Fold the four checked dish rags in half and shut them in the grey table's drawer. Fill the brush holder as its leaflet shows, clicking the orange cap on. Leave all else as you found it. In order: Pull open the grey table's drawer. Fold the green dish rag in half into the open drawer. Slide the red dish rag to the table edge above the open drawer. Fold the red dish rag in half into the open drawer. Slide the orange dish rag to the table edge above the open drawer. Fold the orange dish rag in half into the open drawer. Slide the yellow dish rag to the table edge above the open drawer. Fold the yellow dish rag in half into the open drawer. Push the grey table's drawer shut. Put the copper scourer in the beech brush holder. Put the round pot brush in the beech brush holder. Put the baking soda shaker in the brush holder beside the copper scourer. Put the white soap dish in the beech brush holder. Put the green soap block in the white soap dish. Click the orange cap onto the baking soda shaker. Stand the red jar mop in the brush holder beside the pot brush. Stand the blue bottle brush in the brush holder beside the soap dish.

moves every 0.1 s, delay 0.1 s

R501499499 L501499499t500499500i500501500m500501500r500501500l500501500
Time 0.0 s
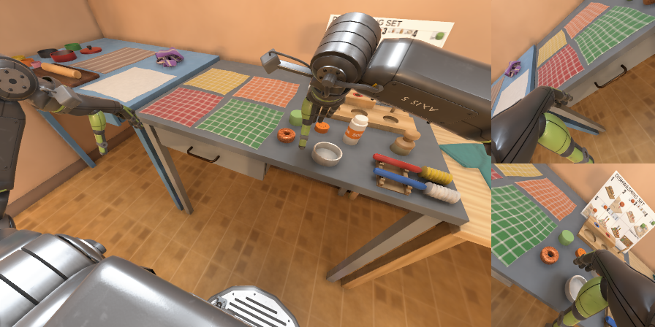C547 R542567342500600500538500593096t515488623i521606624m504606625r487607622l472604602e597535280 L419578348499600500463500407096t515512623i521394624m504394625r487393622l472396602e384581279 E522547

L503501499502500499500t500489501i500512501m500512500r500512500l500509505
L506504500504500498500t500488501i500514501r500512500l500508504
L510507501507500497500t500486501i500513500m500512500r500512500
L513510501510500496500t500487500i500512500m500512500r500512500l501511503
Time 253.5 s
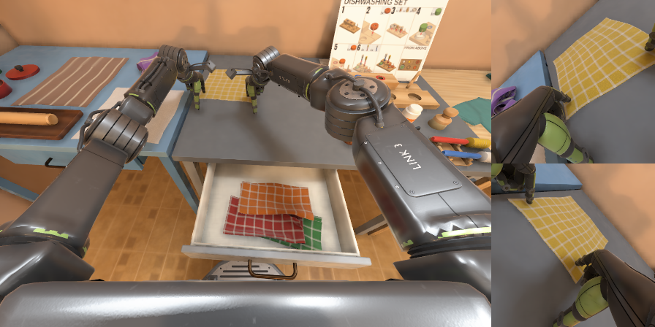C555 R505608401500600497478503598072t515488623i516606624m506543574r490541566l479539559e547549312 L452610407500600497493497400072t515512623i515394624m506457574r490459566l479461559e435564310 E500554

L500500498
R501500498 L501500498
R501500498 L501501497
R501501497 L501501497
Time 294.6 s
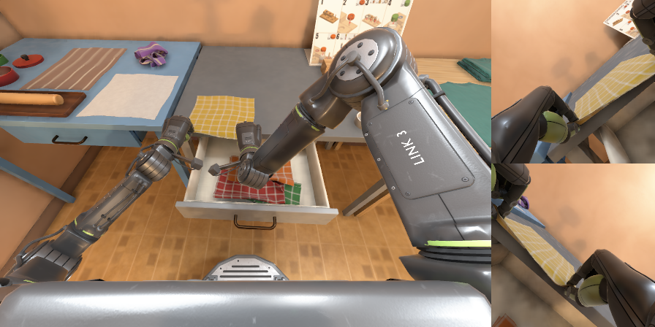C554 R499612362502574567488433573000t515539625i517552626m507545563r489543556l478541551e546532314 L452611366503574567482566427000t512459624i517451625m506456564r490459557l479459552e397605260 E500554

Lr500498499
hold
hold
hold
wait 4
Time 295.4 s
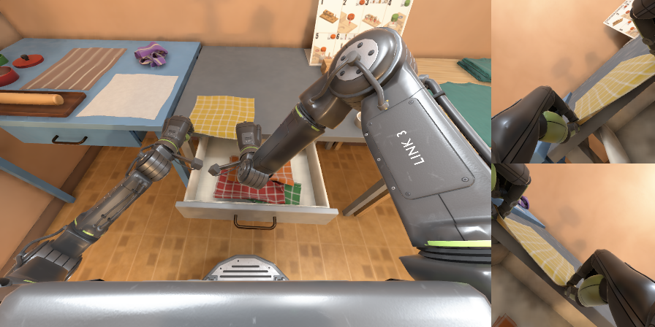C554 R499612362502574567488433573000t515539625i517552626m507545563r489543556l478541551e545532314 L452611366503574567482566427000t512459624i517451625m506455563r490457556l478458551e397606260 E500554

hold
hold
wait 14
L501498499
R501495499499500500500 L501495499
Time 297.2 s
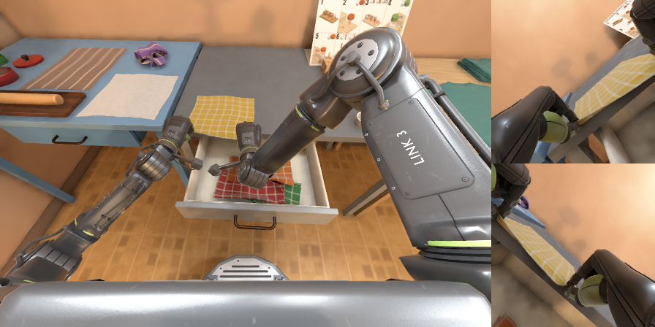C554 R499612362502574567488433573000t515539625i517552626m507545563r489543556l478541551e545532314 L452611366503574567482566427000t512459624i517451625m506455563r490457556l478458551e397606260 E500554

R501491500e508496500 L501491499499500500500
R501486501499500500500e513494500 L501487499
R501483502498500500500e517494500 L501484498498500501500
R501480503498500500500e521493500 L502481498
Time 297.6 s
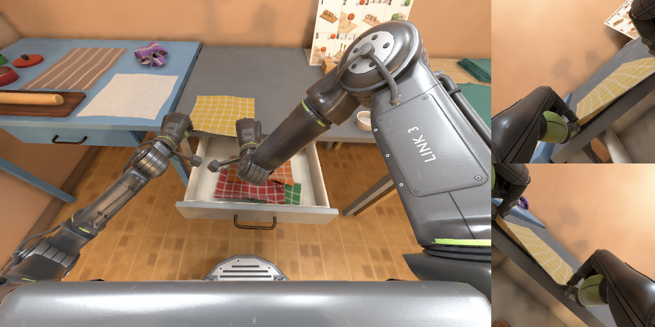C554 R499608362502575566488434575000t514539625i517552626m507545563r489543556l478541551e548530313 L452607366503575566482565426000t512459624i517451625m506455563r490457556l478458551e396604261 E500554

R501478502497500500500e521494499 L502479498498500500500
R501478501497500500500e520494498 L501480498497500500500
R501478500498500500500e520496498 L501478497
R501477499498500500500e519497498 L502478497498500500500
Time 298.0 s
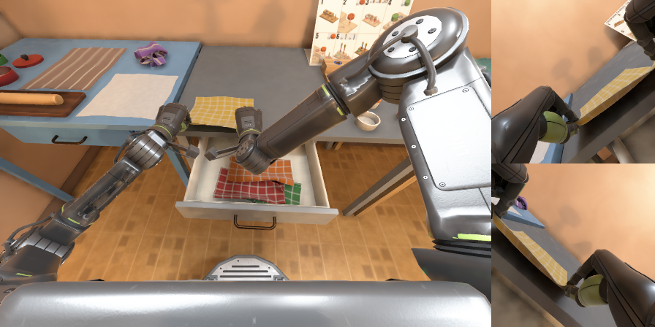C554 R499599363503578563488438577000t514539625i517552626m507545563r489543556l478541551e557527313 L452599366502577563482563424000t510459624i518452625m506455563r490457556l478458551e393600266 E500554

R502477499e514493497 L502478497498500500500t509469485i506530482
R502477499499500500500 L502478498
R502478498498500500500 L502478497499500500500
R502478497 L502477497498500500500
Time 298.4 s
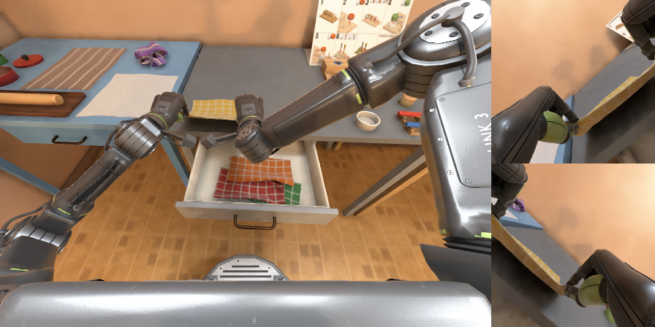C554 R500590363503579561488440579000t514539625i517552626m507545563r489543556l478541551e563523311 L453590365502579562482561423000t510459624i517452625m506455563r490457556l478458551e392596270 E500554

R503477497499500500500 L502476497498500501500
R503478497498500500500t505533484 L503477497498500501500
R503478496498500500500 L504477497
R504478496 L504477497498500500500
